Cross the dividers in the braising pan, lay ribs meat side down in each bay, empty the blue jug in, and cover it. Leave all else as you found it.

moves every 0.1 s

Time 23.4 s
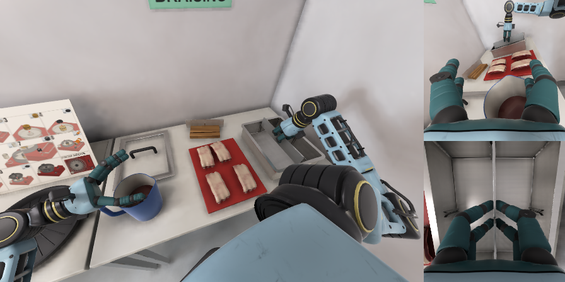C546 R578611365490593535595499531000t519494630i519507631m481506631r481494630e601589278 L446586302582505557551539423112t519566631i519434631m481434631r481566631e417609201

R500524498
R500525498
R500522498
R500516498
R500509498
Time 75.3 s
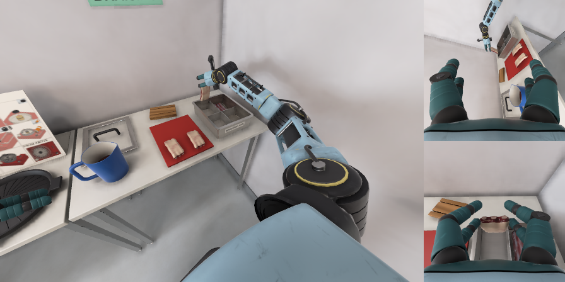C546 R492579441455547576586500551035t519473630i519524630m481534631r481466631e562568338 L423547283556522580512593466112t519566631i519434631m481434631r481566631e401594190

hold
hold
hold
hold
hold
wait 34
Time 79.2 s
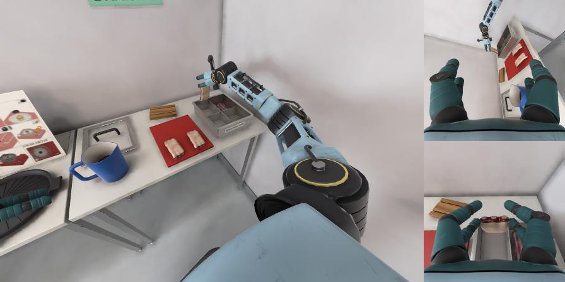C546 R492579441455547576586500551035t519473630i519524630m481534631r481466631e562568338 L423547283556522580512593466112t519566631i519434631m481434631r481566631e401594190

R501507496
R503517494500499500500
R503531494
R503539495
R502540496
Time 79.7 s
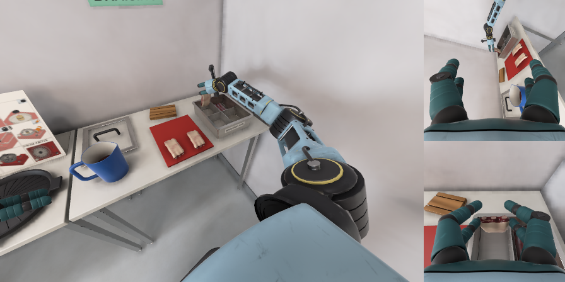C546 R493589440454547576586500552035t519473630i519524630m481534631r481466631e564570337 L423547283556522580512593466112t519566631i519434631m481434631r481566631e401594190

R501535496
R502530495
R503526493
R506521488496500497500
R509516484490500494500
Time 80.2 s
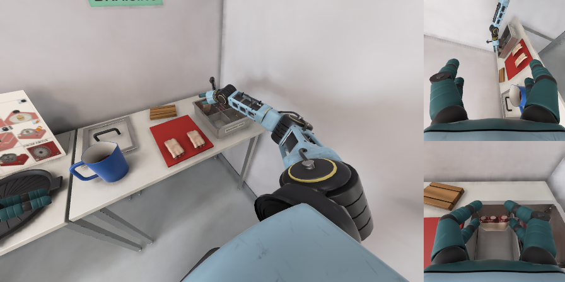C546 R494602438454548575586500552035t519473630i519524630m481533631r481466631e565575335 L423547283556522580512593466112t519566631i519434631m481434631r481566631e401594191

R510518484485500491500
R509521486482500489500
R507522489481500488500
R506522490481500489500
R503518491485500491500
